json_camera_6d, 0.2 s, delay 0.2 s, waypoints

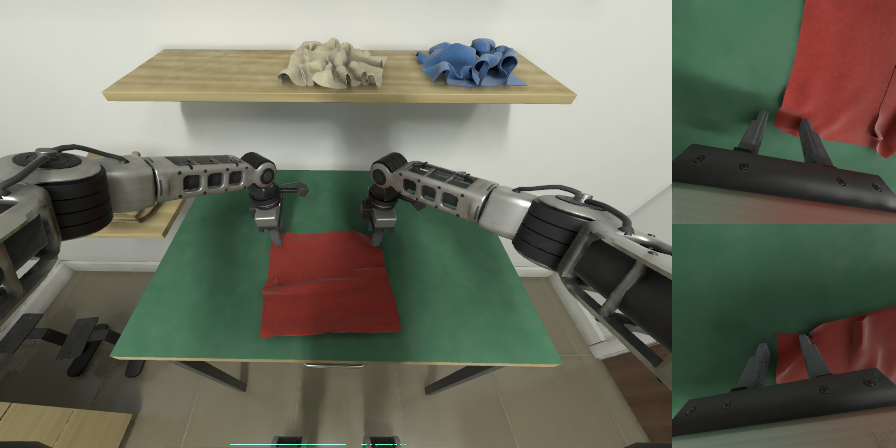R 102 27 667, -4 65 76, 8 76 -65, 42. L -155 24 673, 4 65 76, 5 76 -65, 44. Base. Head 0 50. Camera 1350, 0 -64 -77
{"right": {"position": [0.102, 0.027, 0.667], "rotation": [0.996, -0.036, 0.081, 0.080, 0.757, -0.649], "gripper": 0.042}, "left": {"position": [-0.155, 0.024, 0.673], "rotation": [0.998, -0.062, 0.004, 0.050, 0.758, -0.650], "gripper": 0.044}, "base": [0.000, 0.000, 0.000], "head": [0.002, 0.872]}

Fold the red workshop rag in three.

{"right": {"position": [0.102, 0.032, 0.673], "rotation": [0.996, -0.035, 0.081, 0.080, 0.757, -0.648], "gripper": 0.042}, "left": {"position": [-0.155, 0.029, 0.678], "rotation": [0.998, -0.061, 0.004, 0.049, 0.758, -0.650], "gripper": 0.044}, "base": [-0.001, 0.000, 0.000], "head": [0.002, 0.872]}
